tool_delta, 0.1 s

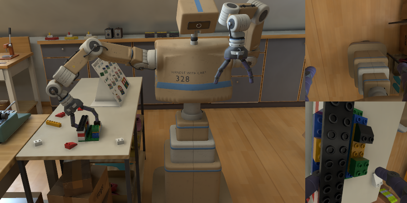R -318 598 1211, 56 82 11, 81 -57 16, 65, tips 0 -43 145, 0 38 146. L 331 373 1132, 0 100 0, -100 0 3, 126, tips 0 75 146, 0 -74 147. Base. Camera 666, -1 38 93, 100 3 0

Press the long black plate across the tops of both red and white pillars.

R500496497501500500506t500496501i500500500 L500500500 B500500500
